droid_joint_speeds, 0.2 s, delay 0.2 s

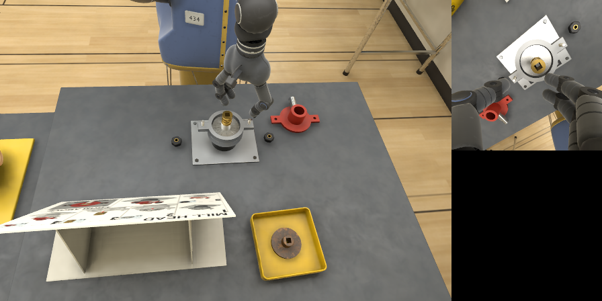R joints 139 14 -107 116 -63 41 -40, 553 92 171, 0 1 -100, -57 -82 -1, 58, tips 0 -41 177, 15 40 178, -15 40 178. Torso joints 455. Base. Camera 1050 8 763, -51 6 -86, 0 100 7

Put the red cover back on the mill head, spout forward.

[-0.07, -0.36, 0.10, -0.11, 0.11, -0.06, 0.12, 0.62, 0.000, 0.000, 0.000, 0.000, 0.000, 0.000, 0.000, 0.000, 0.000, 0.000, 0.000, 0.000, 0.00]
